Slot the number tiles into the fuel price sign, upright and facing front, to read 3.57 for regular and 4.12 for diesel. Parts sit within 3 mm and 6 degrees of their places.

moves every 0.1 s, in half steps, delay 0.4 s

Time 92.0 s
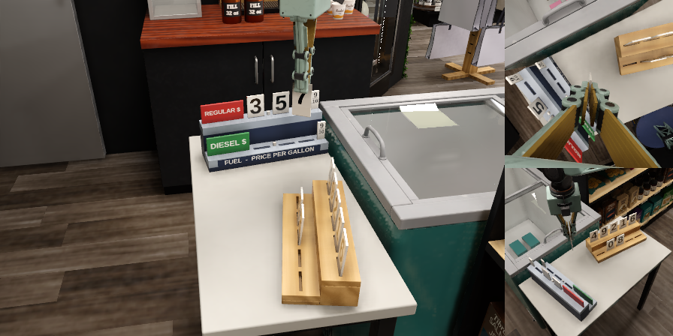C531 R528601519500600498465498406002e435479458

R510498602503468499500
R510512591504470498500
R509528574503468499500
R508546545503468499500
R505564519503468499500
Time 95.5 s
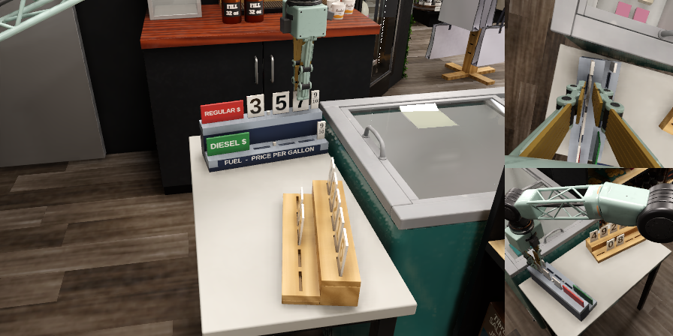C531 R531624558500600500528500404015e442521483

R500470500
R500454496
R501452487500502500500
R505460458499512502500
R506468429499524502500
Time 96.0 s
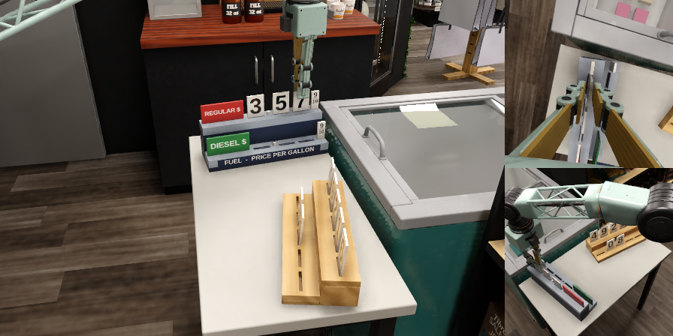C531 R531621558500600500528500404015e441519483

R510480408500540500500
R511488399500552500500
R512498397499560502500
R510502396499566502513
R510502396499568502500
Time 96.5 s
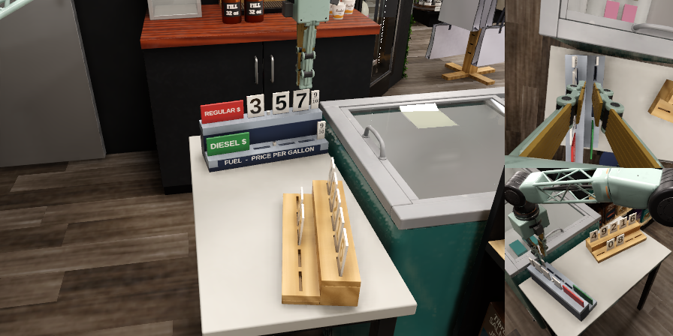C531 R533611544501600500510500400015e440503474

R510502396497568501500
R512504397497568501500
R512504397497570501500
R512504397499568502500
R510506396499568502500
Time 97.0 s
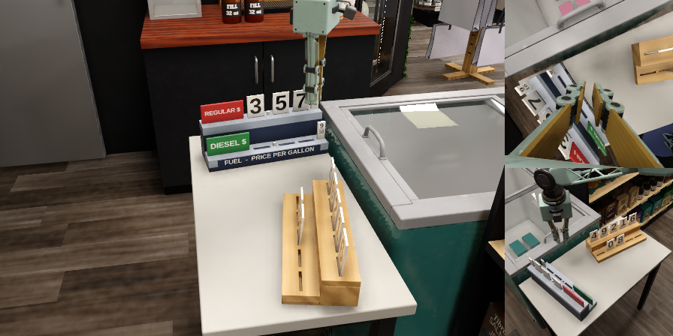C531 R536612515500600501449501414027e441486457

R509510398497568501500
R510516400497568501500
R509532416496560502500
R507542436496548502500
R504544467497534501500
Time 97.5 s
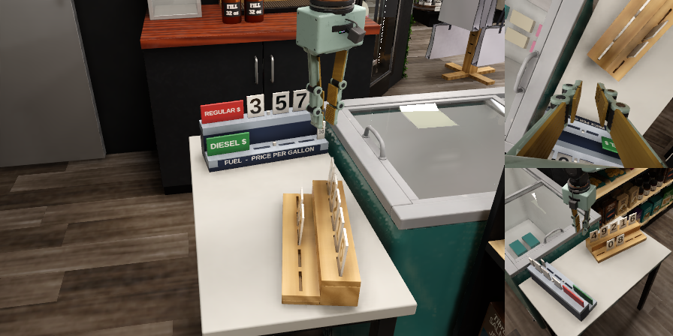C531 R539614487501600501407501464028e443476441

R501536487498522499500
R500520500
hold
hold
hold
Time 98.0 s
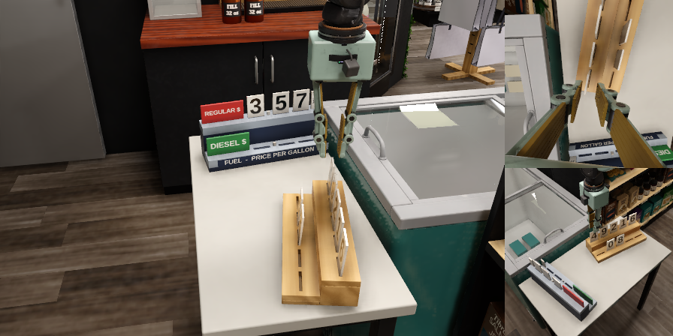C531 R541624472500600501400500505028e447478434

R500516500
R502530501
R503538499500502500500
R500532500500502500472
R498522499
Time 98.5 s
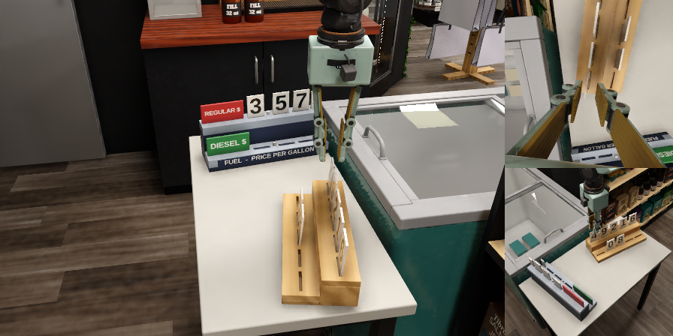C531 R540625472500600500400500506028e447479435

R497512501
hold
R500500500
hold
hold
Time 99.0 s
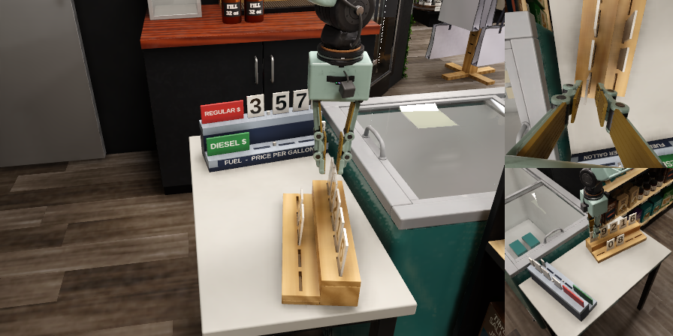C531 R540633472500600500400500506015e450483435

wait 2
R500488500
R499472502
R496454507
R491446515500498500500
R476446539499486502500
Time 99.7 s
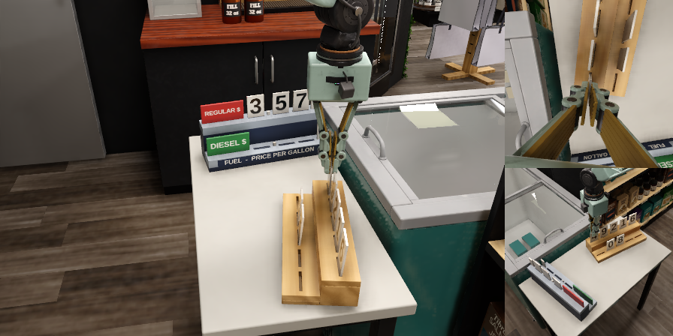C531 R540633472500600500400500506002e449482435

R462456566499470502500
R453472584497454501500
R448482588497442501500
R446492591500430500500
R446500591502422501500
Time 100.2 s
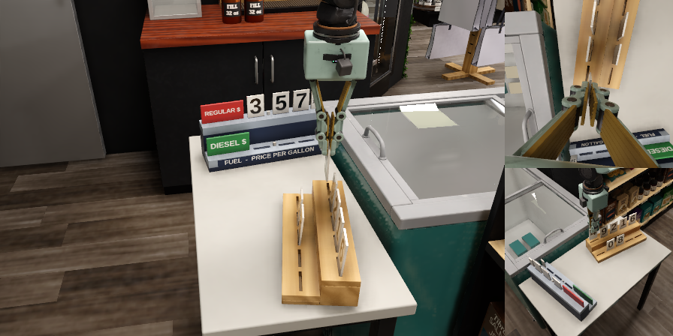C531 R537620478500600501400500499002e443475438

R446502591502420504500
R449502591502420504500
R449506591502420501500
R446508591502420501500
R447516590502420501500
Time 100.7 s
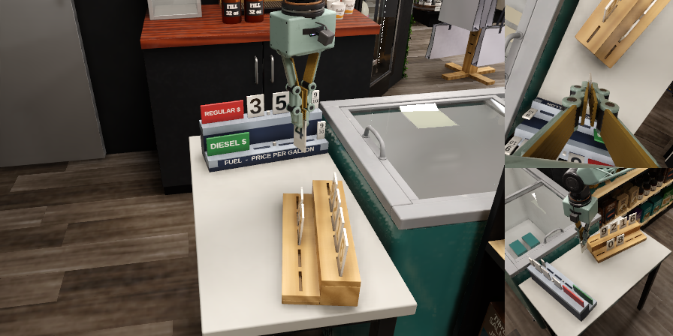C531 R522617503501600499420500439002e433473453

R450524584502422501500
R463538564503432502500
R475546541503444502500
R488546519504460500500
R498536503503474499500
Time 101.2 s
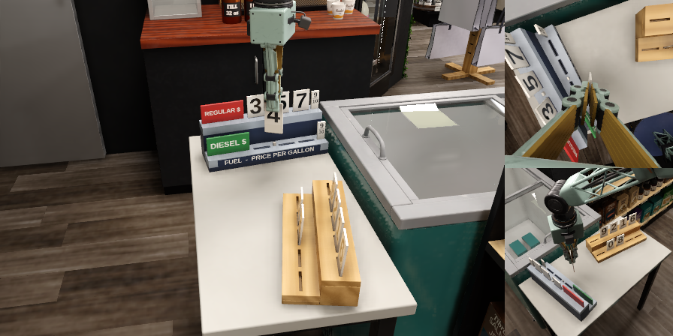C531 R507620528500600498486498401002e426477467

R502518497503488499500
R501508498
hold
hold
R500510500
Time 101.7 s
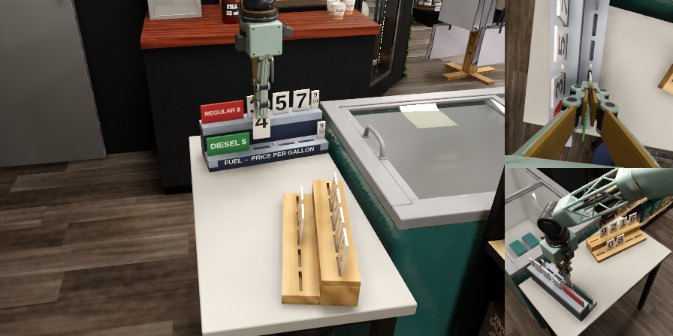C531 R503630536500600499527499404002e427481472

R499520502
R499526502
R498524499
R500520500
R500522500
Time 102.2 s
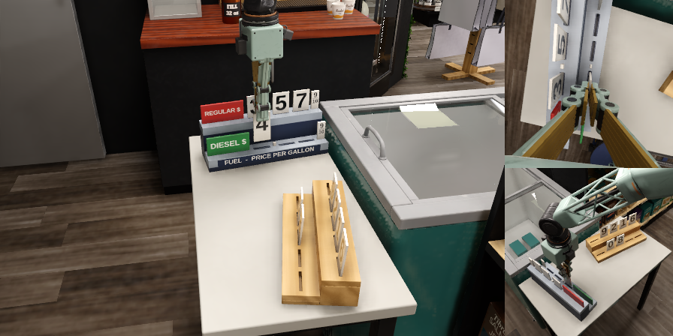C531 R503632536500600500527500404002e427483472

R500522500
R500522500
R500518500
R500514500
hold
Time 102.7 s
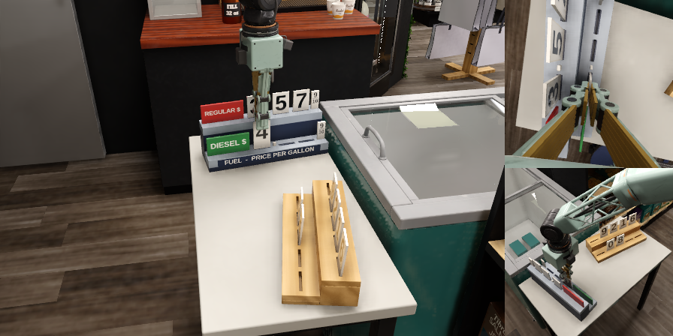C531 R502638536500600500527500404002e429486474

hold
R500502500
hold
R500502500500500500510
R500502500500500500509
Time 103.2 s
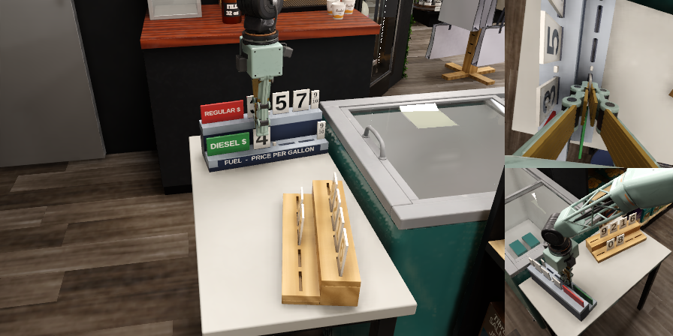C531 R502642536500600500527500404002e430488474

hold
hold
hold
hold
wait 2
R499486502
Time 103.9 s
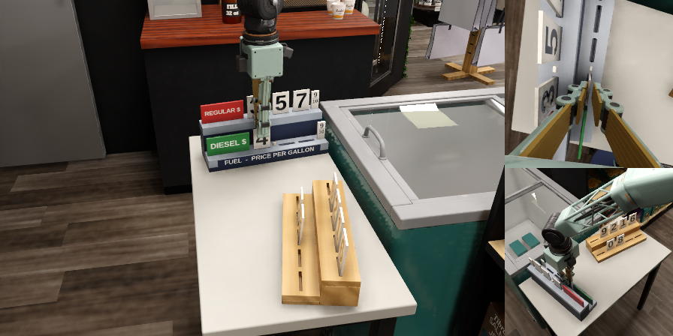C531 R503642536500600500527500404014e430487474

R499470502
R499452502
R502446497
R509450475500508500500
R516458451500518500500
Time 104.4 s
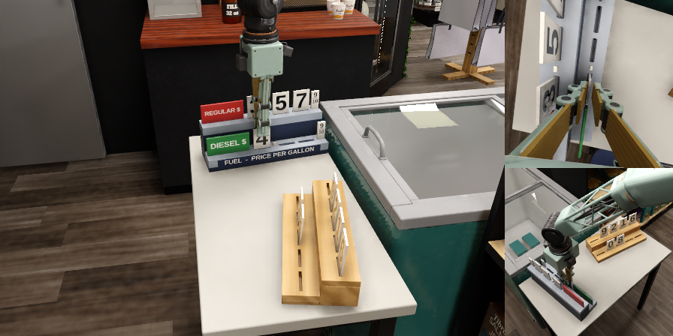C531 R502639536500600500527500404015e429486474

R523472425499528502500
R529478407499536502500
R533484398499542502500
R532486395499546502500
R532486395499548502500
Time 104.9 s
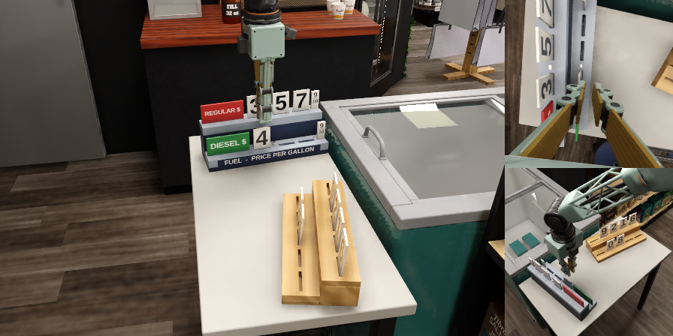C531 R506627526501600500514500401015e428476465

R534488396497548501500
R532486395497548501500
R533488398497548501513
R532486395497548501500
R533488398497548501500
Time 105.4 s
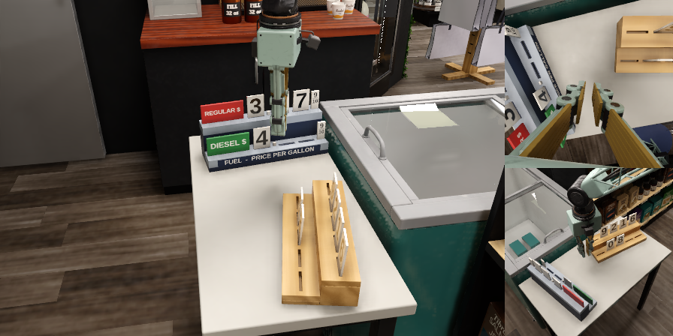C531 R515623497500600501471501404015e432469448

R534488396497548501500
R534488396497548501500
R531488397496548500500
R531486397497548498500
R533488398498548499500
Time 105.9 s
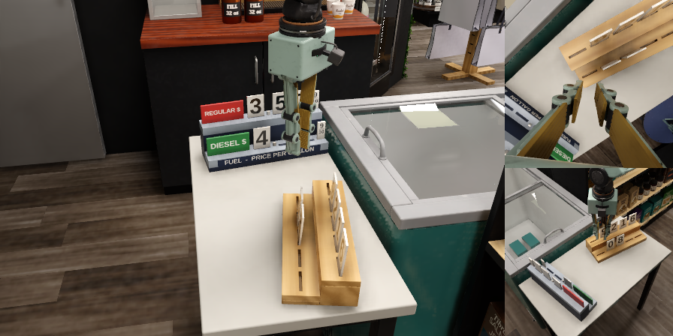C531 R524619469500600501431501428028e437464431

R532486395497548501500
R530494401497548501500
R527502411497546501500
R521520435496542500500
R513536463497534498500
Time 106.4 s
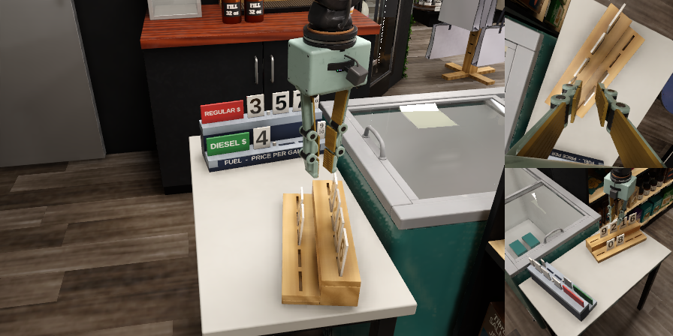C531 R533616440500600501406500467028e440462415

R506540487497524498500
R499536497498514499500
R498522503498506499500
R499506502
hold
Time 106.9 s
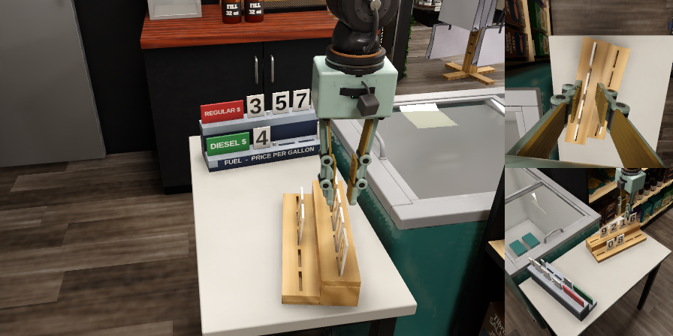C531 R538621424500600501400500503028e445466407

hold
R500516500
R502530501
R502538501
R500532500500500500472
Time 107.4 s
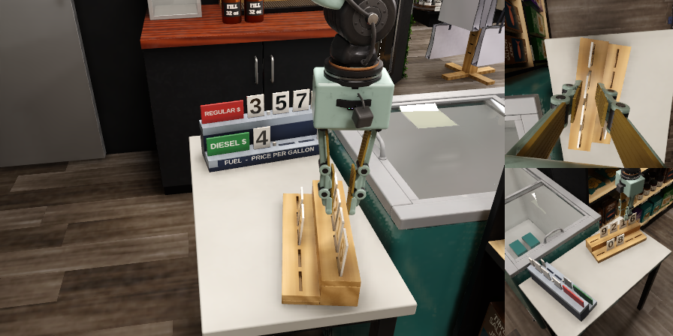C531 R538624425500600500400500506028e446467407

R500522500
R500512500
hold
hold
R500500500
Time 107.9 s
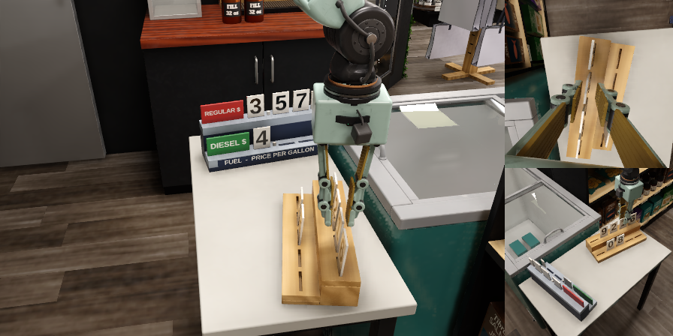C531 R538633425500600500400500506024e450471408

hold
hold
R500500500
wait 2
R500486500
R500470500500498500500
R500450500500490500500
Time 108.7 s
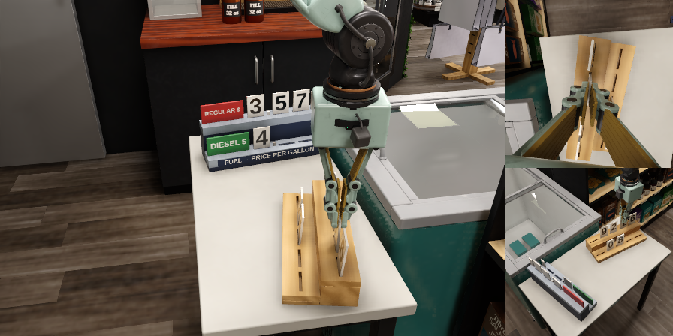C531 R538633425500600500400500506002e450471408

R500434500500480500500
R498416503499470502500
R496406514499464502500
R494420541499462502500
R491438567499462502500
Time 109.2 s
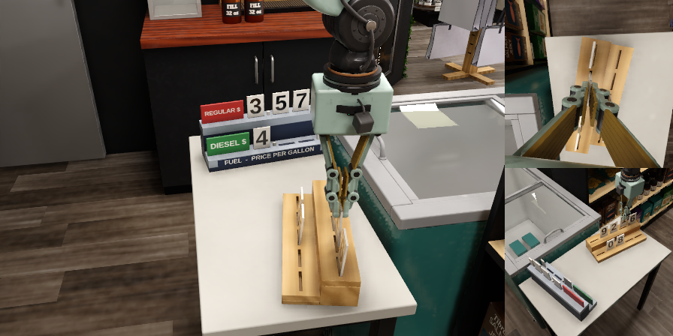C531 R538623425501600500400501498002e445466407

R489464590499462502500
R485484604501462503500
R486500611502462501500
R484508610502462501500
R485512608503462499500
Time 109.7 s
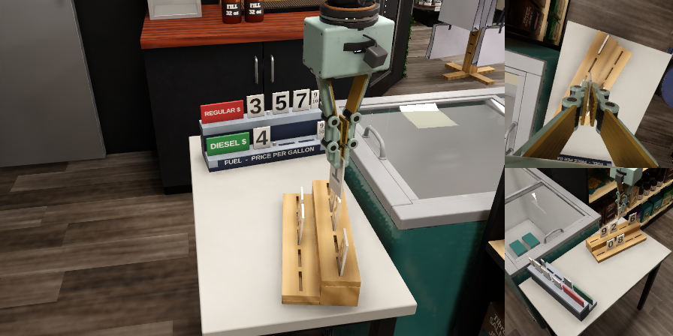C531 R535603438500600499407500463002e437458413

R485518608503462499500
R486522607503464499500
R485520608503464499500
R483518607503462499500
R486520607503462499500
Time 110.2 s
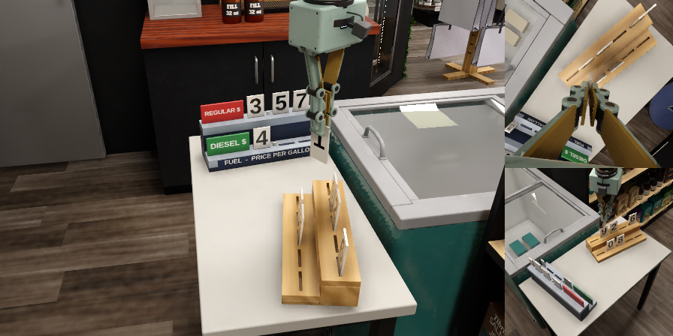C531 R531605468500600499427499432002e436463430

R486520607503462499500
R484520605503462499500
R484518605503464499500
R485520608503464499500
R485520608503462499500
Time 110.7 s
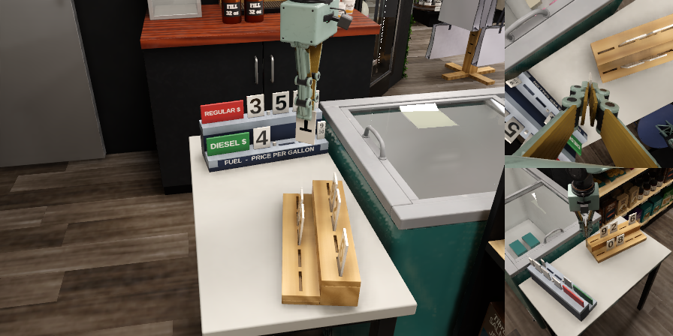C531 R527610498500600498456499410002e435472448

R486522607503462499500
R487528598504462500500
R489536587504462500500
R493546557504464498500
R498552527504466498500
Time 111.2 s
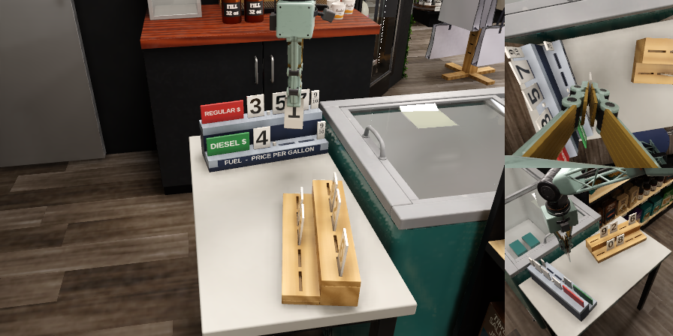C531 R522615527500600498491498400002e435485465

R500550507504472500500
R501540498504482500500
R502522497
hold
hold
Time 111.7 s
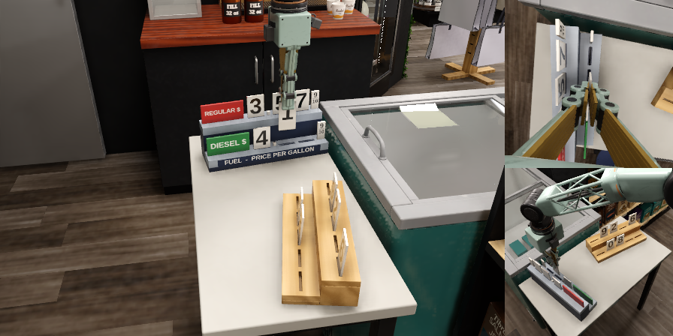C531 R520628541500600499524499403002e436496474

hold
R498510499
R497520498
R498526499
R500522500
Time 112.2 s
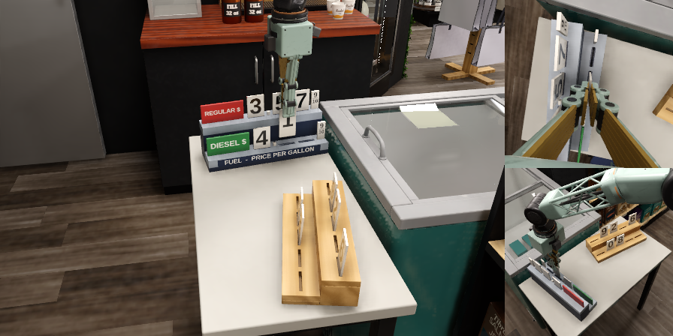C531 R520630541500600500527500404002e436496474

R500522500
R500524500
R500524500
R500522500
R500516500
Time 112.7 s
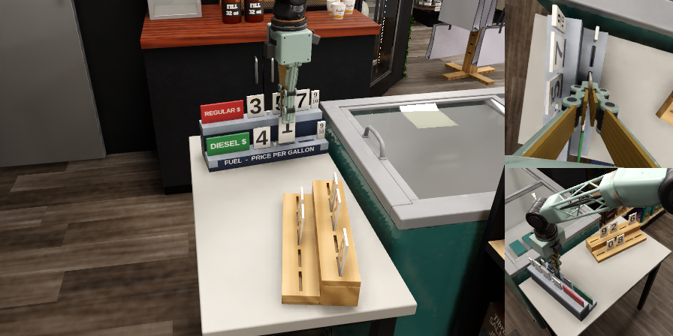C531 R520636541500600500527500404002e437499475

R500512500
R500506500
hold
hold
hold
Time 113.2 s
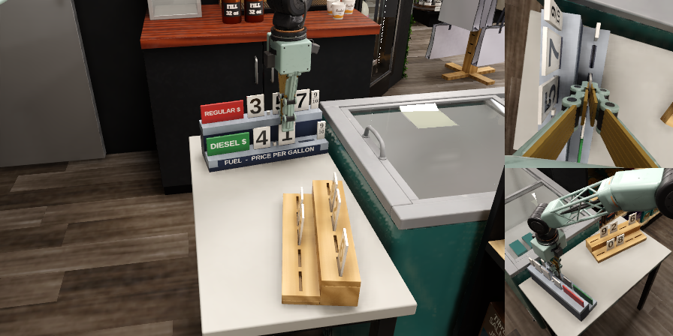C531 R520642541500600500527500404002e438502476

hold
hold
R500502500500500500510
R500502500500500500509
hold
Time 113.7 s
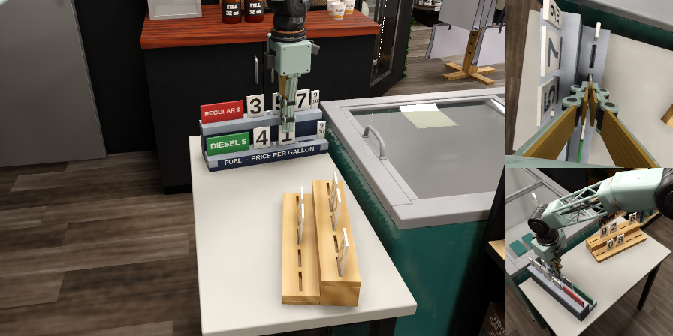C531 R520642541500600500527500404002e438502476

hold
hold
hold
hold
hold
hold
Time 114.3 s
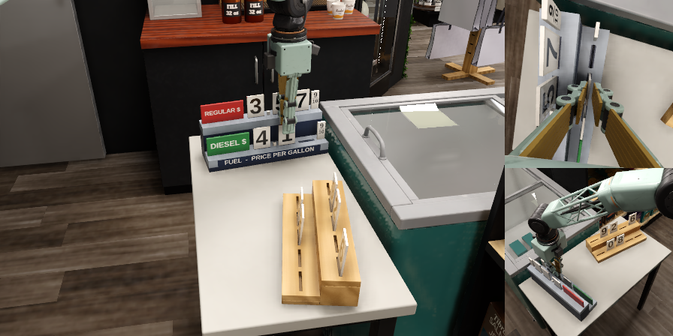C531 R520642540500600500527500404014e439502475

hold
hold
R499486502
R499470502
R499452502
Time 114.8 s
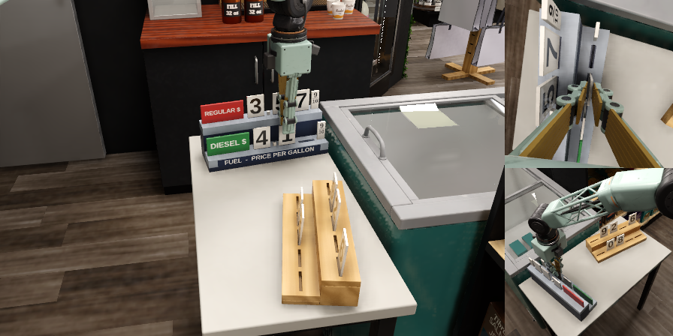C531 R520642540500600501527501404014e439502475

R501446498498502499500
R505450477497510501500
R508458453499518502500
R514468424502530501500
R516476406502540501500
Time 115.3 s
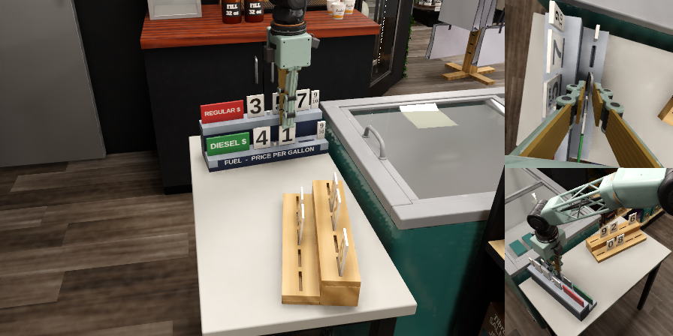C531 R520635541500600501527500404015e436497474

R517482396499548502500
R519486394499552502500
R519486394499552502500
R520484395497552501513
R519484397496554502500
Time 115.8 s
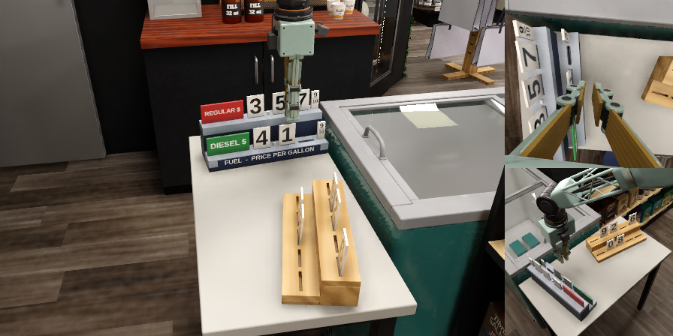C531 R523625522501600501500501400015e437484461

R517484396496554502500
R519486394497554501500
R520486395497554501500
R519486394497554501500
R519486394497552501500
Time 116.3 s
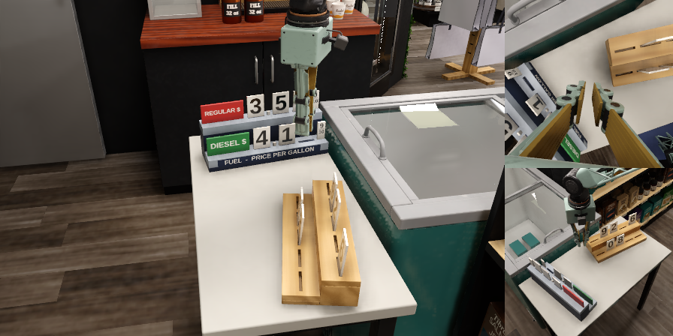C531 R529621493500600501451501413018e439474444

R517484396497552501500
R519488397497552501500
R519492401497552501500
R516498409497552501500
R511520436497546501500
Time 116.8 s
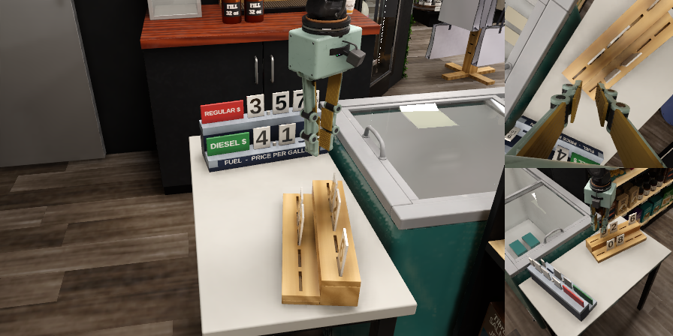C531 R534617464501600501414501449028e441467427

R505536465497538501500
R501542487497528501500
R501534498497516501500
R501520503498506499500
R499508502498502499500
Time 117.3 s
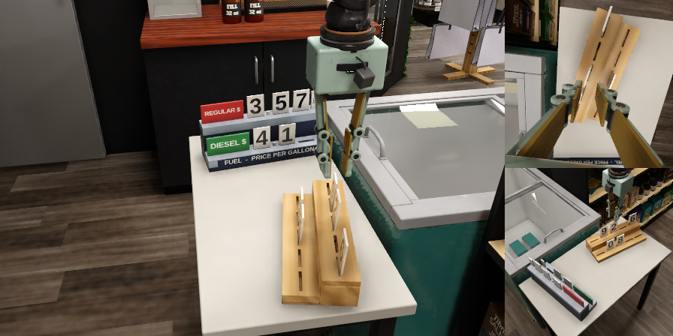C531 R538618441500600501400500495028e445467416

hold
hold
R504516500
R506530501500498500500
R504538500
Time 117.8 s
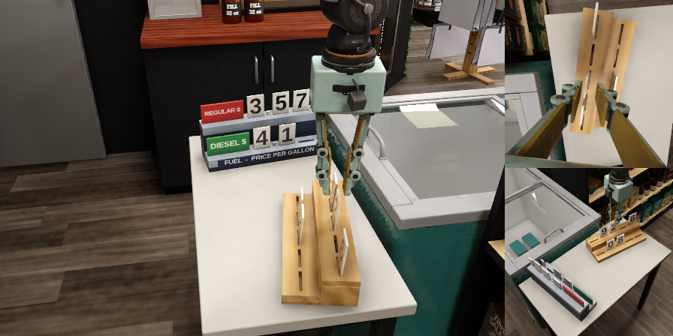C531 R538624440500600500400500506028e446469416

R500532500500500500472
R497522501
R497512501
hold
hold
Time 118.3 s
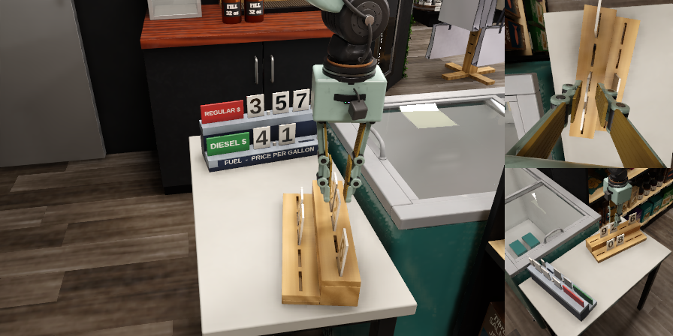C531 R539630440500600500400500505028e450474417

hold
hold
hold
hold
R500488500
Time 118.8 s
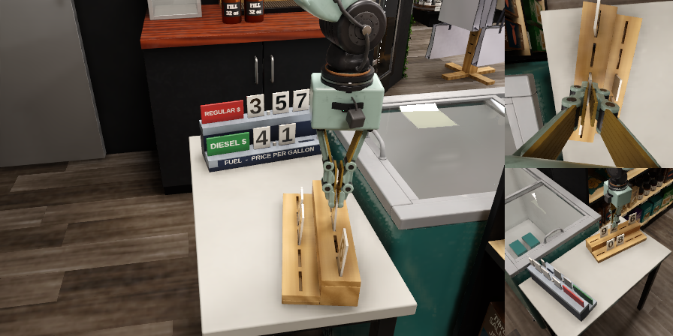C531 R539633441500600500400500506003e450474417

R500472500500498500500
R500448500500492500500
R500432500500484500500
R500414504500476500500
R501406514499468502500
R500418542499462502500
